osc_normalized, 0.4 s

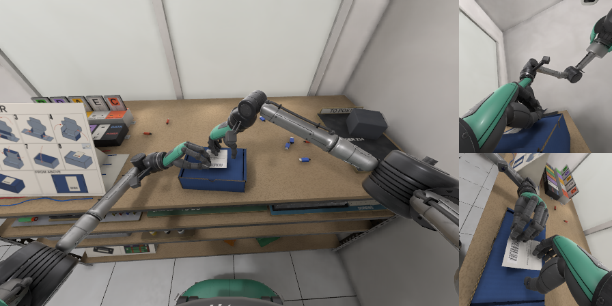R 512 18 910, -1 -13 -99, 41 90 -12, 49, tips 15 14 125, 21 78 125, 4 79 125, -12 80 122, -28 82 109. L 454 75 922, -16 -92 -36, -25 39 -89, 0, tips 16 -41 124, 21 -53 125, 4 -51 125, -13 -48 121, -27 -50 109. Base. Head 0 42. Camera 120 0 1334, 68 0 -73, 0 -100 0

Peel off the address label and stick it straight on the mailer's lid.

[0.000, 0.000, 0.000, 0.000, 0.000, 0.000, -0.07, 0.000, 0.000, 0.000, 0.007, 0.013, -0.003, 0.000, 0.000, 0.000, 0.000, 0.000, 0.000, 0.000, 0.000, 0.000, -0.017, 0.001, 0.021, 0.000, 0.000, 0.000, 0.96, 0.005, 0.053, 0.014, 0.001, -0.048, 0.011, 0.000, -0.025, 0.007, -0.001, -0.026, 0.002, 0.000, -0.022, 0.000, 0.000, 0.000, 0.000, 0.000, 0.000]
